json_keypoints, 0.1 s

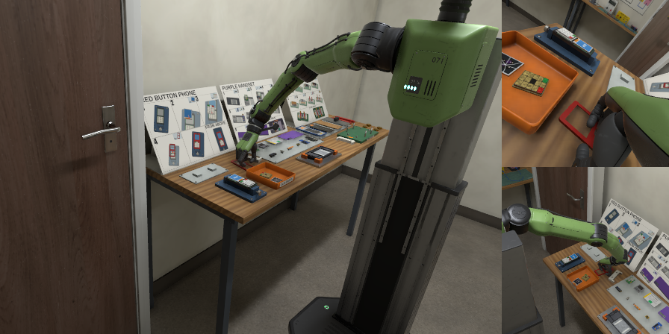R 50 -609 0, -6 5 -100, 99 10 -6, 16, tips 17 25 106, 17 69 108, 7 44 75, -10 40 66. Base. Camera 1046 276 584, -69 -60 -40, -68 72 10
{"arm": {"points": [57.3, -615.1, 119.5, 31.7, -610.7, 1.0, 67.8, -607.1, -1.1], "thumb": [17.5, 25.1, 106.4], "index": [17.3, 69.2, 108.0], "middle": [6.6, 43.6, 74.6], "ring": [-9.8, 40.1, 66.0]}, "base": [0.0, 0.0, 0.000]}

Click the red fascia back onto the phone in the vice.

{"arm": {"points": [58.9, -614.3, 120.1, 30.2, -610.5, 2.2, 66.7, -606.9, -0.8], "thumb": [17.5, 24.6, 106.5], "index": [17.7, 68.6, 107.8], "middle": [6.6, 43.6, 74.7], "ring": [-9.8, 40.1, 66.1]}, "base": [-0.1, 0.0, 0.000]}
